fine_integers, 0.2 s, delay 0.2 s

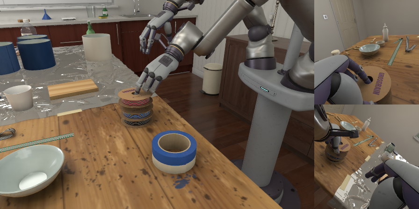R 609 0 185, 0 0 -100, 92 38 0, 106, tips 16 -12 136, 28 115 137, 5 116 138, -18 116 134. L 710 230 92, 46 -12 -88, -50 -86 -14, 9, tips 16 -27 137, 24 -73 138, 6 -32 78, -11 -28 71. Camera 770 892 378, -15 -88 -45, -99 17 -1
60892,-31,18528,-17422,-26142,2,10560,1640,-1215,13572,2838,11469,13733,550,11575,13786,-1762,11578,13387,70976,23049,9220,-29191,8407,-7692,911,1630,-2676,13673,2440,-7284,13790,550,-3190,7844,-1103,-2812,7079

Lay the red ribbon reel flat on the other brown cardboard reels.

60900,-26,18530,-17425,-26138,-5,10560,1639,-1214,13573,2838,11469,13733,550,11575,13786,-1762,11577,13388,70866,23074,7651,-29374,8423,-7500,0,1805,-3847,13444,2339,-6175,13485,550,-3199,7845,-1087,-2791,7111
